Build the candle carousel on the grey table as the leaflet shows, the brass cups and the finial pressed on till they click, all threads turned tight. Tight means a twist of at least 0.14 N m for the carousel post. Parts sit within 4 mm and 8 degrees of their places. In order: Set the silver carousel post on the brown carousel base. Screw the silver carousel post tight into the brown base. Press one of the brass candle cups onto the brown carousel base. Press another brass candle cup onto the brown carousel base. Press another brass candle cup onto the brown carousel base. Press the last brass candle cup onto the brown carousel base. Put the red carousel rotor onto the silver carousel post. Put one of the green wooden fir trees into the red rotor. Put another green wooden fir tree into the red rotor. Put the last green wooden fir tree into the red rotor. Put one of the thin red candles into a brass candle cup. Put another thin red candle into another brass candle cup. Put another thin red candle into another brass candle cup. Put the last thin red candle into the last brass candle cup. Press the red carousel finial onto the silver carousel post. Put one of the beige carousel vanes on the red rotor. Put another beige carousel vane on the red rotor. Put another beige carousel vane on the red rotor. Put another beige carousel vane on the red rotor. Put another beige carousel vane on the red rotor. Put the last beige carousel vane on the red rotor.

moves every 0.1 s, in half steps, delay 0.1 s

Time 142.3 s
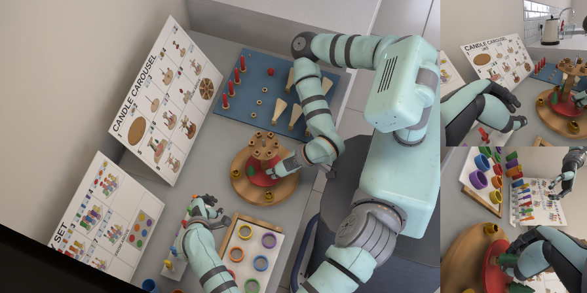C562 R505891434472590533412490454013t513525604i518551605m503552606e528838503 L464864398549579537561499420016t513475605i518446605m503447605e499827303

R503506501
hold
hold
Rt500507498i499496498m500494497
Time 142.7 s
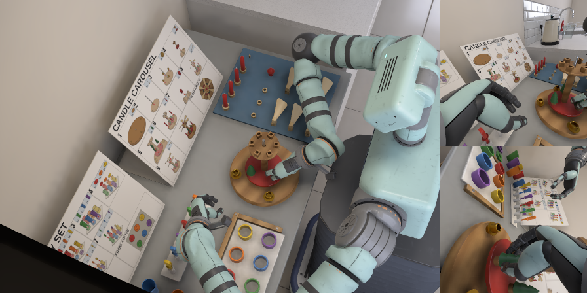C562 R505892434472590533412490454013t513525604i518551605m503552606e528838503 L464864398549579537561499420016t513475605i518446605m503447605e499827303

Rt500503499i500499499m500498499
Rt500499500i500501500m500501500
Rt500499500i500502500m500502500
Rt500499500i500502500m500502500
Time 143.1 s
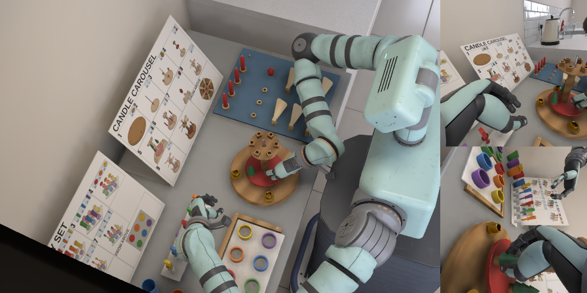C562 R505892434472590533412490454016t513524604i518552604m503553605e528838503 L464864398549579537561499420016t513475605i518446605m503447605e499827303

Rt500498500i500503500m500502500
Rt500494500i500506501m500507500
Rt500492500i500509501m500509500
Rt500495501
Rt500498500m501503500
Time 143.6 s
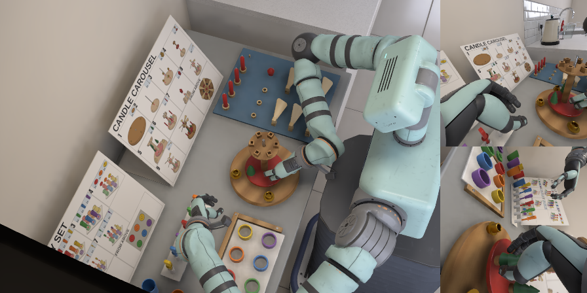C562 R505892434472590533412490454030t513517604i518560605m503561605e528838503 L464864398549579537561499420016t513475605i518446605m503447605e499827303

hold
hold
R504494499
R507476491t500499500
R508458480497502499500e488492485
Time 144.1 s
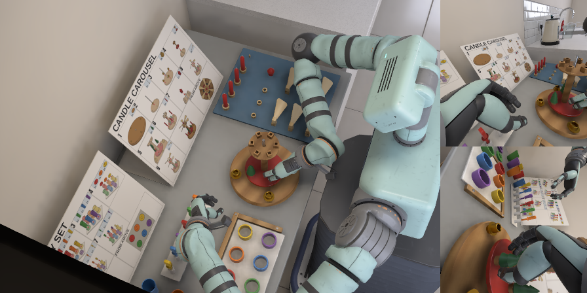C562 R505891434472590533412490454033t512517604i518562605m504563606e528839503 L464864398549579537561499420016t513475605i518446605m503447605e499827303

R494446464497502497500e477486472
R471442453497504497500e471480461
R438448450494506496500e469470460
R405456455492506494500e471460466
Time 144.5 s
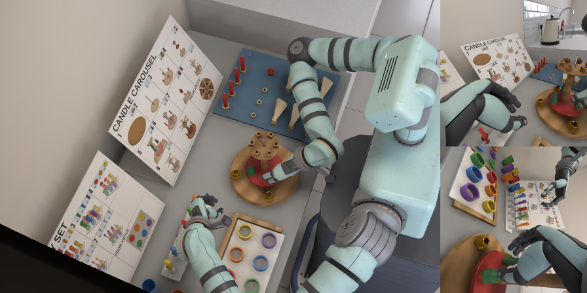C562 R501880425475592532411491456034t512516604i518562605m504563606e522834495 L464864398549579537561499420016t513475605i518446605m503447605e499827303

R389462480489508493500e479458488
R383466510487508492500t500502501i500498500m500498500
R387468547485508493500t500503500i499497500
R399468579485510495500t500502500i500499500
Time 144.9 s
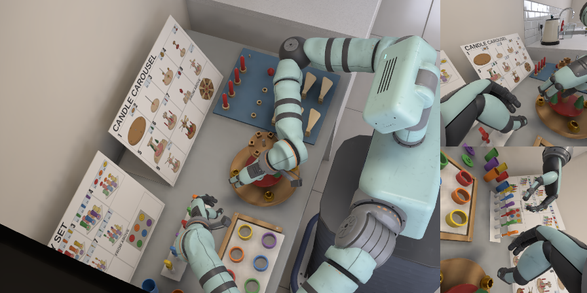C562 R479874422483595527408494462033t512516604i518562605m504562606e519827493 L464864398549579537561499420016t513475605i518446605m503447605e499827303

R419470605485510495500
R440474623485510493500
R462480632485510493500
R481488636485510493500
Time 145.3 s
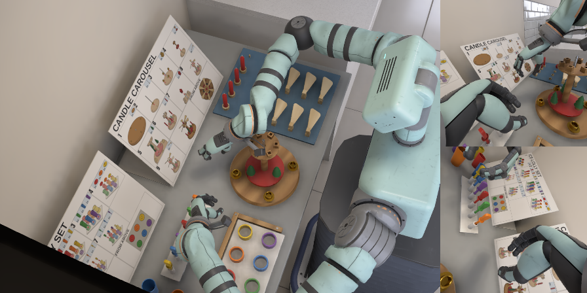C562 R460868446491598516405496470030t513518604i518561605m504561605e527822512 L464864398549579537561499420016t513475605i518446605m503447605e499827303

R497494639487512494500
R509502637487510494500
R521512635487508494500e572490566
R530522632490508495500
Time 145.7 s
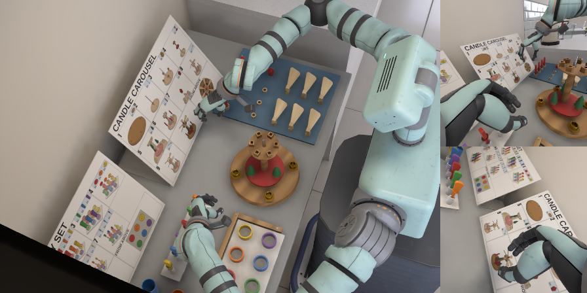C562 R460868476497600506403499478030t513518604i518561605m504561605e543820529 L464864398549579537561499420016t513475605i518446605m503447605e499827303

R538534624492508496500
R541542615494506496500
R536548593
R528552573
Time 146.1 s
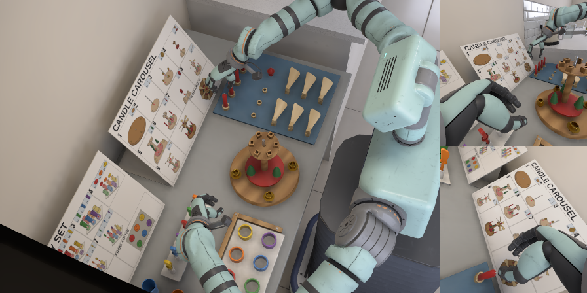C562 R468876502500600500402500482030t513518604i518561605m504561605e558821537 L464864398549579537561499420016t513475605i518446605m503447605e499827303

R517542547500500500500
R508530529
R505516513
hold
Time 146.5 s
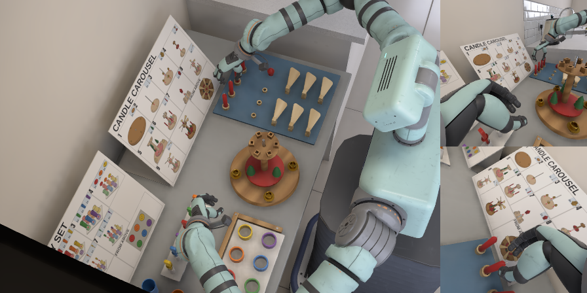C562 R470885512500600500402500482030t513518604i518561605m504561605e561824538 L464864398549579537561499420016t513475605i518446605m503447605e499827303

hold
hold
hold
R502518499
R502538499
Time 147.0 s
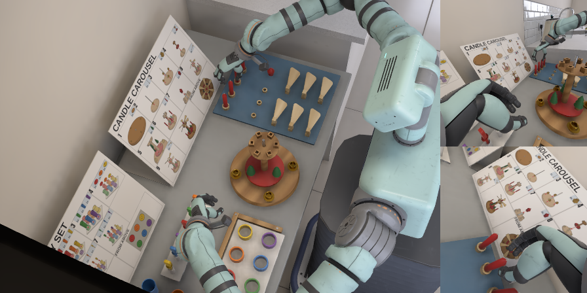C562 R470886512500600500402500482030t513518604i518561605m504561605e561825538 L464864398549579537561499420016t513475605i518446605m503447605e499827303

R502548499501500502500
R502550499
R502544499
R502532499t500502500i500497500m500497500
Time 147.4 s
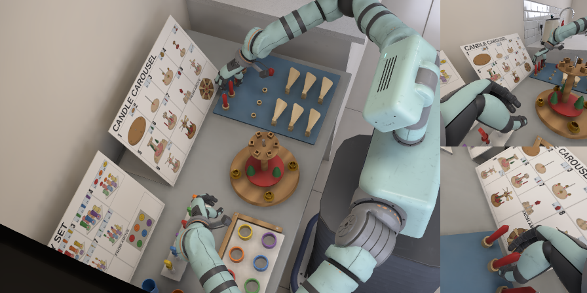C562 R470897512500600500402500482030t513518604i518561605m504561605e560831536 L464864398549579537561499420016t513475605i518446605m503447605e499827303

R504516499t500504500i500495500m500495500
Rt500504500i500495500m500495500
R502498499t500504500i500494500m500494500
Rt500504500i500494500m500494500
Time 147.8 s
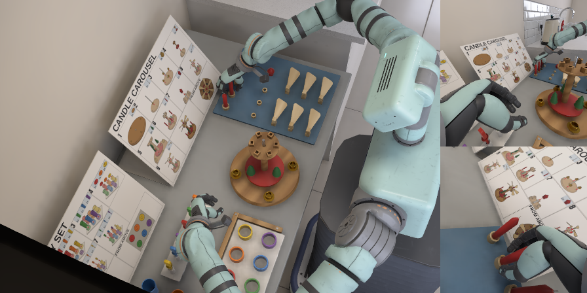C562 R471901512500600500402500482022t513522604i518556605m504556606e560833535 L464864398549579537561499420016t513475605i518446605m503447605e499827303

Rt500504500i500494500m500494500
Rt500504500i500494500m500494500
Rt500504500i500494500m500494500
Rt500505500i500494500m500494500
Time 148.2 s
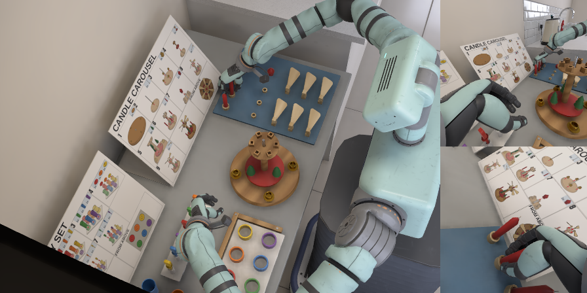C562 R470901512500600500402500482010t513526605i518549606m504549606e560833535 L464864398549579537561499420016t513475605i518446605m503447605e499827303

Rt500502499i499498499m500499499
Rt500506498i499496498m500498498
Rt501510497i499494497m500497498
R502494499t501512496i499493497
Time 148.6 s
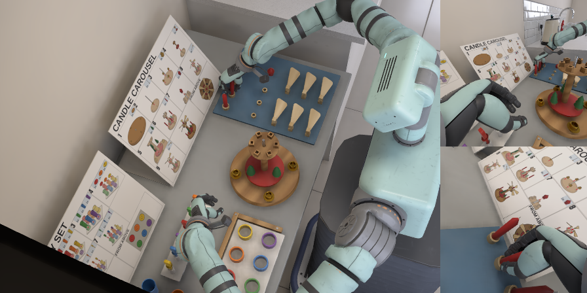C562 R470901512500600500402500482008t513526604i518547606m504547605e560833535 L464864398549579537561499420016t513475605i518446605m503447605e499827303

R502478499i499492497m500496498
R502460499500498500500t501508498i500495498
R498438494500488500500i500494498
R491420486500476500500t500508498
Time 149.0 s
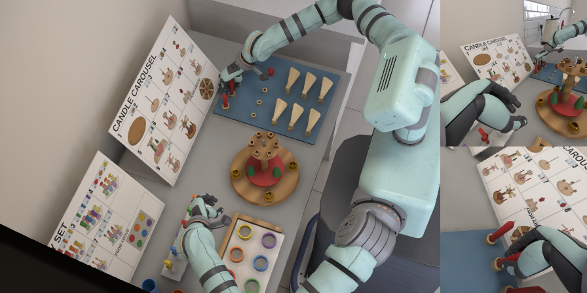C562 R470895511500600500402500481006t513528604i518546605m503547605e560828537 L464864398549579537561499420016t513475605i518446605m503447605e499827303

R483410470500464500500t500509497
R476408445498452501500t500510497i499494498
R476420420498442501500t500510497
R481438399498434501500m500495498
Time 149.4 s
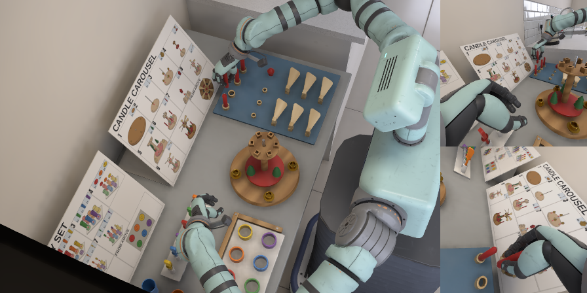C562 R466877503499600500412499452004t513529604i518545605m503547605e554821535 L464864398549579537561499420016t513475605i518446605m503447605e499827303

R488458383498428501500
R496476376498426501500
R506490375498426501500t500507498i500496499
R515500376496426501500t500507498i500497499m501495498
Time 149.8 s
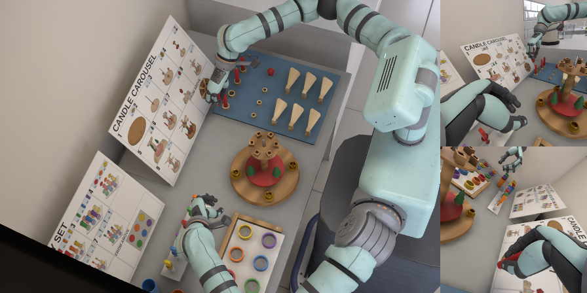C562 R464870477499600499450499414005t513528604i517545605m503547606e539824525 L464864398549579537561499420016t513475605i518446605m503447605e499827303

R525512379496430501500t500508498
R532522382498436501500t500509497i500495498
R537534395500446500500t500510497m501494497
R539544412498456501500e471526442
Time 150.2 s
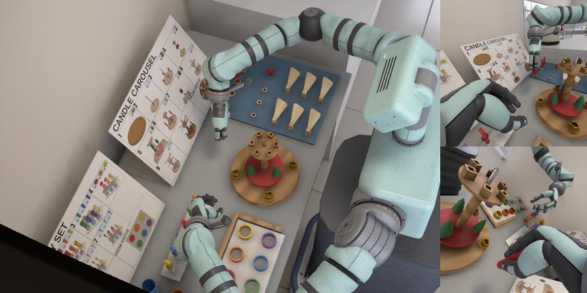C562 R469874450499600497499497400005t513528604i518545605m503548606e528830510 L464864398549579537561499420016t513475605i518446605m503447605e499827303

R533552439497472499500t499508497i499497498
R524554466500486500500t499507498i499497499
R514548486i499498499m500495497
R508534497m500495498
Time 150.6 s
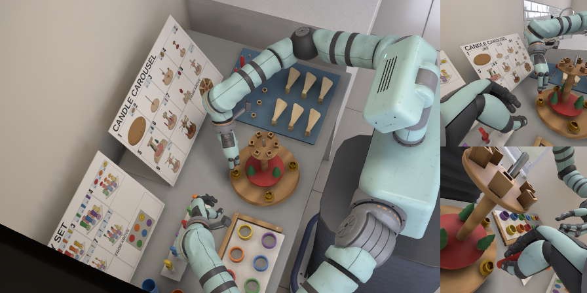C562 R475886438500600497518497402006t513528604i518545605m504548606e527836504 L464864398549579537561499420016t513475605i518446605m503447605e499827303

R503516501
hold
R503498501
hold
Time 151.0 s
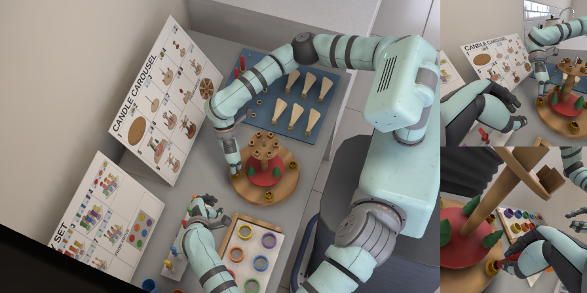C562 R475889438500600497518497402006t512528604i518545605m503548606e527838503 L464864398549579537561499420016t513475605i518446605m503447605e499827303

hold
hold
R504498499503500501500
R506500498507500502500
R506502498510500503500
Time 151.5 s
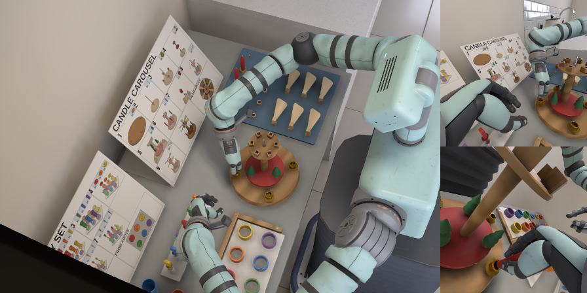C562 R475890438500600499518499402006t512528604i518545605m503548606e527837503 L464864398549579537561499420016t513475605i518446605m503447605e499827303

hold
R504500501
R504502501
R503504501
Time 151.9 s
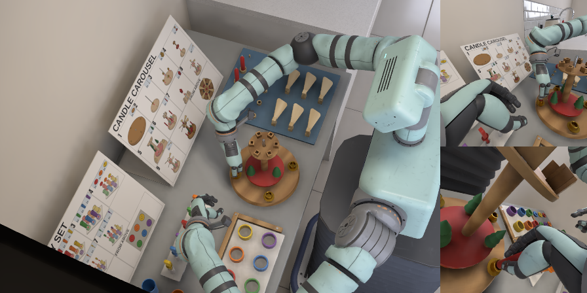C562 R475891438499600502518502402006t512528604i518545605m503548606e527837503 L464864398549579537561499420016t513475605i518446605m503447605e499827303

R503506501
R503508501
R503508501
R503508501t500507498m500494497
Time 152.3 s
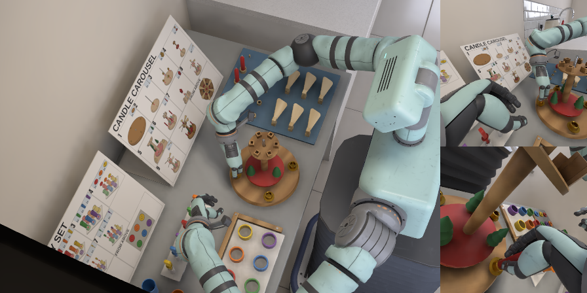C562 R475893438499600502518502402006t512528604i518545605m503548606e527838502 L464864398549579537561499420016t513475605i518446605m503447605e499827303

R503508501
R503506501
hold
hold
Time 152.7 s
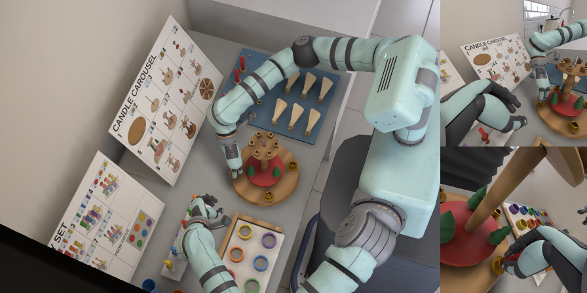C562 R475895438499600502518502402006t513528604i518545605m503547605e527839501 L464864398549579537561499420016t513475605i518446605m503447605e499827303

Rt499506498m501495498
Rt500502500i500499500m500498500
Rt500499500i500501500m500501500
Rt500499500i500502500m500501500
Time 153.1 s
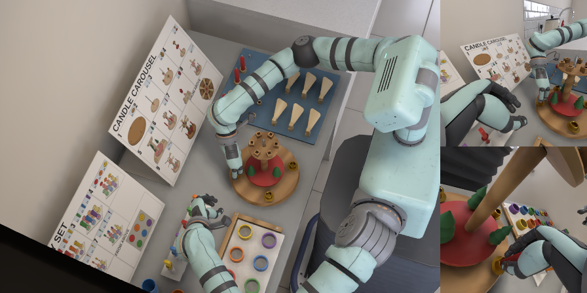C562 R475895438499600502518502402007t513527605i518545605m503548606e527839501 L464864398549579537561499420016t513475605i518446605m503447605e499827303

Rt500498500i500503500m500502500
Rt500498500i500503500m500503500
Rt500495500i500507500m500507499
Rt500492500i500512500m500511499
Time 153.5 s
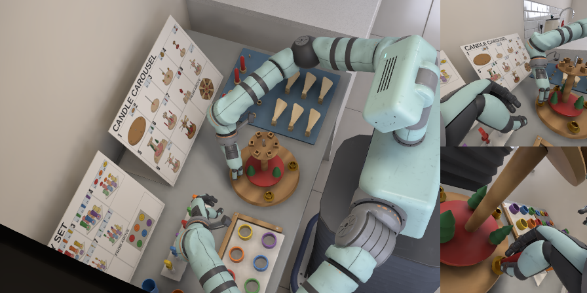C562 R475895438499600502518502402014t513524605i518550605m503552606e527839501 L464864398549579537561499420016t513475605i518446605m503447605e499827303

Rt500494500
Rt500497500m500505500
hold
hold
R498494501
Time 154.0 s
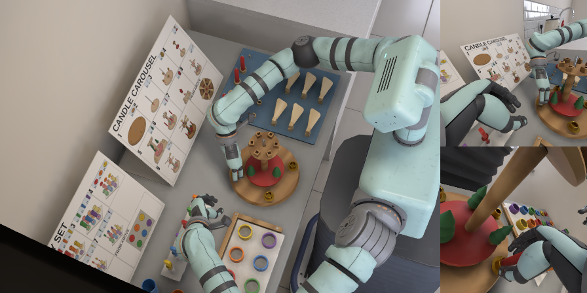C562 R475895438499600502518502402029t512518605i518560605m503560605e527839501 L464864398549579537561499420016t513475605i518446605m503447605e499827303

R482486502500506500500m501500500
R464476506500516500500
R450460526500528500500
R444444552500540500500i500501500
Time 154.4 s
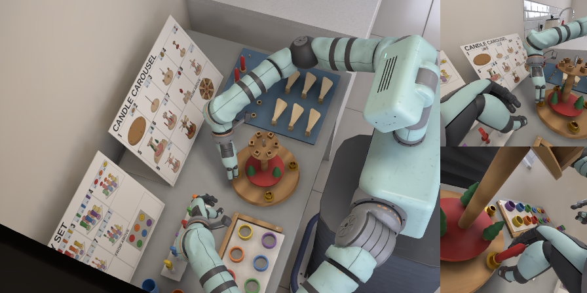C562 R469891439499600502509502400029t512518605i518560605m504560605e525836500 L464864398549579537561499420016t513475605i518446605m503447605e499827303

R454440584498554501500
R467442610499566503500
R485452624500574500500e549462589
R500462630500578500500e561460589
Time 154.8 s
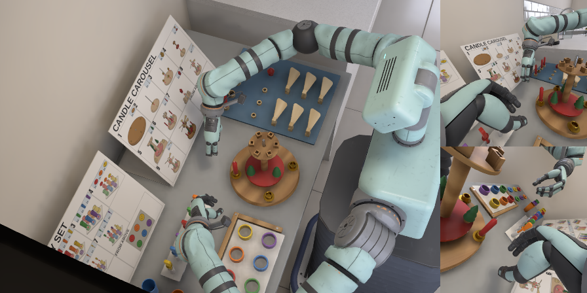C562 R460881455500600502473502404030t512518605i518561605m504560605e529830511 L464864398549579537561499420016t513475605i518446605m503447605e499827303

R510474630498580501500e569464581
R519480629498582501500
R529490630500582500500
R535498628500578500500
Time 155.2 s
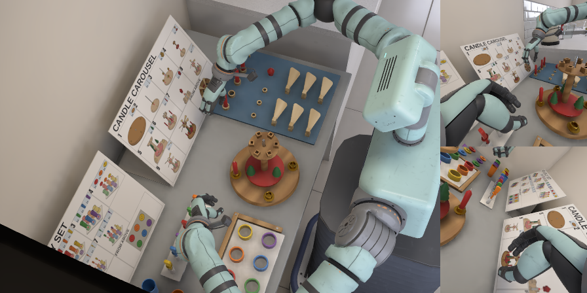C562 R462874488500600501417501444030t512518605i518561605m504560605e549819533 L464864398549579537561499420016t513475605i518446605m503447605e499827303

R542510623500572500500
R543520614500564500500
R540530594500550500500
R534538573500536500500
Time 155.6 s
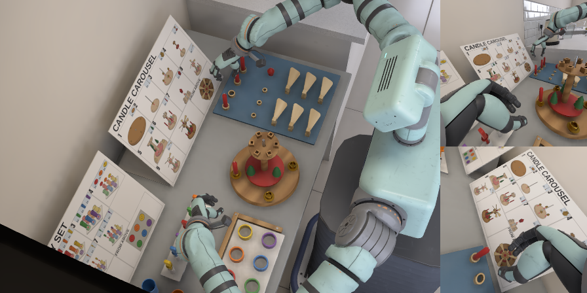C562 R471878514500600500400500492030t512518605i518561605m504560605e563817540 L464864398549579537561499420016t513475605i518446605m503447605e499827303

R524536549500524500500
R514528527500514500500
R506514511502506499500
R503502501
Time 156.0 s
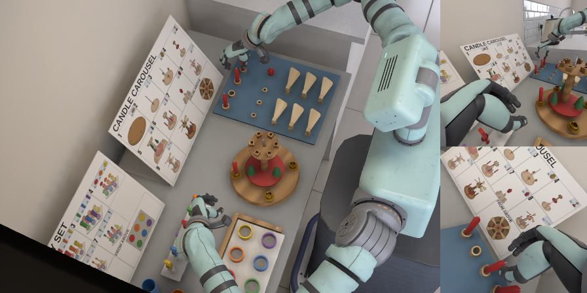C562 R475885523500600499400500508030t512518605i518561605m504560605e566820541 L464864398549579537561499420016t513475605i518446605m503447605e499827303

hold
hold
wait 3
R501498497
hold
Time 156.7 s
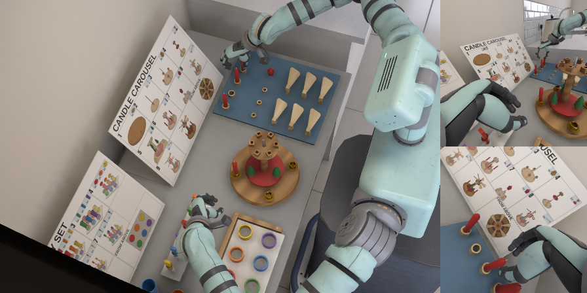C562 R475886523501600500400501508030t512518605i518561605m504560605e566820540 L464864398549579537561499420016t513475605i518446605m503447605e499827303

hold
R502496499
hold
R502508499
R504528499501502502500
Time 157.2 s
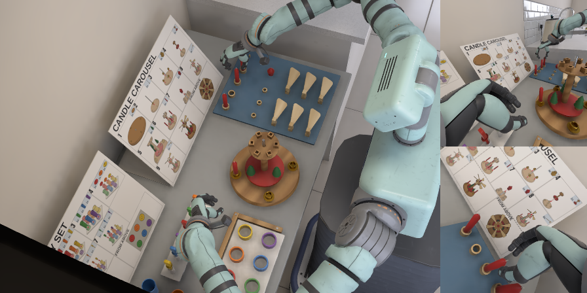C562 R475886523501600500400501508030t512518605i518561605m504560605e566820540 L464864398549579537561499420016t513475605i518446605m503447605e499827303

R504544499
R503548501
R502546499
R502538499
